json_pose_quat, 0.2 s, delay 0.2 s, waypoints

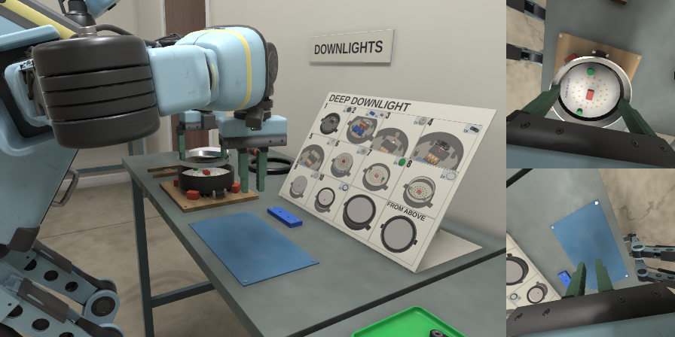R 388 -383 126, 0 -1 -100, -99 14 0, 19. L 393 -46 100, -1 0 -100, 99 12 -1, 106. Base. Camera 142 -955 335, 38 88 -28, 92 -39 1
{"right": {"position": [0.388, -0.383, 0.126], "rotation": [0.000, 0.657, -0.754, 0.003], "gripper": 0.019}, "left": {"position": [0.393, -0.046, 0.100], "rotation": [0.004, -0.663, -0.748, 0.001], "gripper": 0.106}, "base": [0.000, 0.000, 0.000]}

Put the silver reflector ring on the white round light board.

{"right": {"position": [0.388, -0.382, 0.126], "rotation": [-0.002, 0.655, -0.756, -0.002]}, "left": {"position": [0.395, -0.058, 0.087], "rotation": [0.000, -0.665, -0.747, 0.003], "gripper": 0.110}}
